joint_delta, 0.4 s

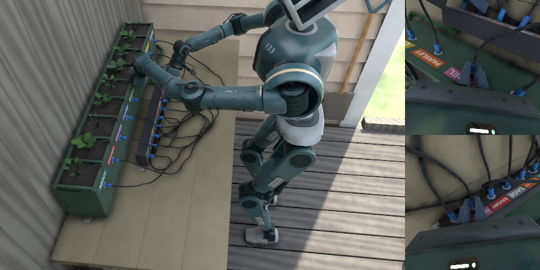R joints 44 39 -58 89 -114 59 -139, 528 -145 852, 29 42 -86, -1 90 43, 12. L joints 78 -2 -83 42 -94 59 -136, 626 -84 952, 23 -42 -88, -1 90 -43, 12. Torso joints 448. Base. Camera 214 1029 1961, 9 -64 -76, -99 -12 -1

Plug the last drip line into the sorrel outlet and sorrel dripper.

R499504501507503503501488 L499535482578464469561488 B501500500
